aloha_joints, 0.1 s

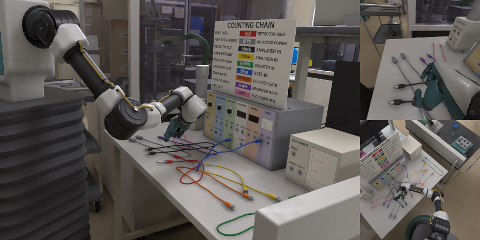R joints 4 43 98 85 -77 -19, 394 -296 850, -29 43 -85, 84 55 -1, 17, tips 17 25 106, 17 69 107, 6 44 75, -10 41 67, -22 39 59. Torso joints 380. Base. Camera -551 -1000 1266, 80 53 -27, 56 -83 3
[0.064, 0.748, 1.705, 1.478, -1.340, -0.328, 0.17, 0.017, 0.025, 0.106, 0.017, 0.069, 0.107, 0.006, 0.044, 0.075, -0.010, 0.041, 0.067, -0.022, 0.039, 0.059, 0.380, 0.000, 0.000, 0.000]

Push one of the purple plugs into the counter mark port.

[0.060, 0.693, 1.814, 1.301, -1.267, -0.083, 0.17, 0.017, 0.025, 0.106, 0.017, 0.069, 0.107, 0.006, 0.044, 0.075, -0.010, 0.041, 0.067, -0.022, 0.039, 0.059, 0.380, 0.000, 0.000, 0.000]
